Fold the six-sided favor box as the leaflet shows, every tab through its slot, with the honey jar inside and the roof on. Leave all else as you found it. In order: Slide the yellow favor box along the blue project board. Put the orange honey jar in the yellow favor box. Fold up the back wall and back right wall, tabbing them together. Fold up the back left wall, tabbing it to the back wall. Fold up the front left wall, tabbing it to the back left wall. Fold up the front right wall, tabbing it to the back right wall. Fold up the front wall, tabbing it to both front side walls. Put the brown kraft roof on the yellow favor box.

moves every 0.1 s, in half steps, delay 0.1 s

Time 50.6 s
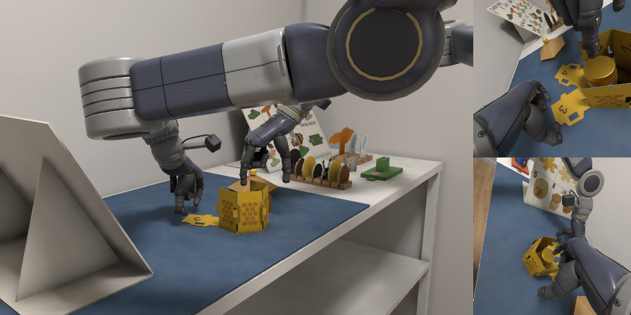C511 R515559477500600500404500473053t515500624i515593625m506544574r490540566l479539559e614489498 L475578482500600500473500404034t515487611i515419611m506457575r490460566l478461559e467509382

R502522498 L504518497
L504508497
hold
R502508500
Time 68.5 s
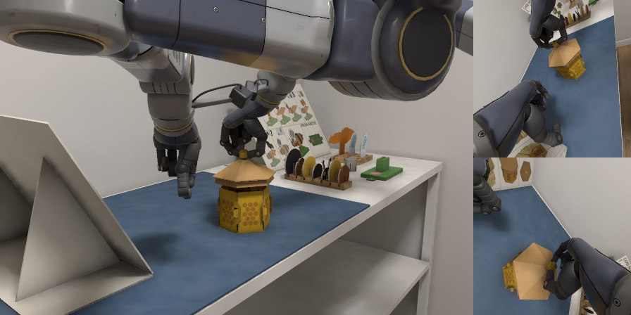C511 R505545474512598517417500555007t518531607i519560608m506545563r490543556l478542551e587467485 L480550429500600500502500400034t515487610i515419611m506456574r490460566l479461560e472483327

hold
hold
hold
R504510499
R506522499e494506499
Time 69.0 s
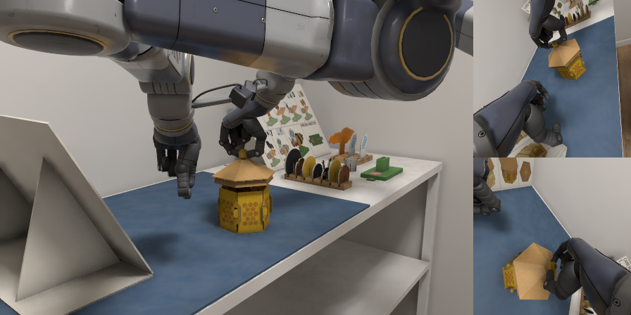C511 R504545474512598517417500555007t518531607i519560608m506545563r490543556l478542551e587468485 L480550429500600500502500400034t515487610i515419611m506456574r490460566l479461560e472483327

R504524499
R504520499
R502516500
R502512500
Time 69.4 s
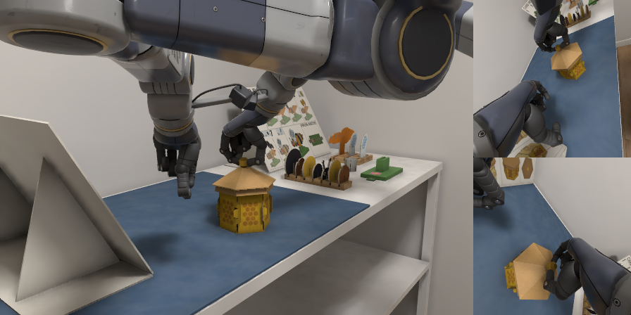C511 R505550474512598517417500555007t518531607i519560608m506545563r490543556l478542551e586470485 L480550429500600500502500400034t515487610i515419611m506456574r490460566l479461560e472483327

R504508501
hold
hold
hold
